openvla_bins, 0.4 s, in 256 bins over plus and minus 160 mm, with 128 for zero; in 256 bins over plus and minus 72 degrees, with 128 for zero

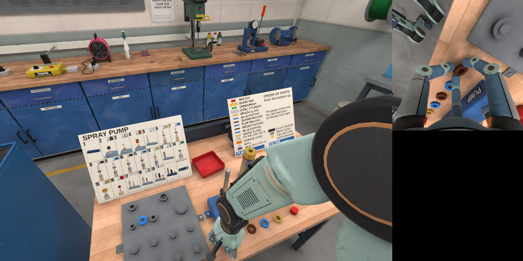R 96 380 589, -1 77 63, -34 -60 73, 23, tips 0 -14 144, 21 7 146, -21 7 147. Base. Camera 669, 0 -78 -62

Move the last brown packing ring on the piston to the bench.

128 128 128 128 128 128 59 128 122 129 138 131 130 117 131 130 128 128 128
